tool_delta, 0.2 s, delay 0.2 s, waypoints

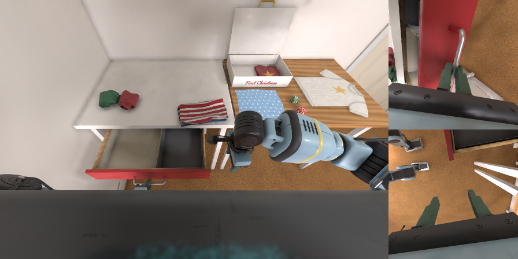R 136 516 224, 0 100 3, -7 -3 100, 60. L -205 699 190, 0 60 80, 0 80 -60, 10. Base. Head 0 55. Camera 736, 0 82 57, 100 0 0

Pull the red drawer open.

R501500500500500500500 L500521472498500501490 B501500500 E500499
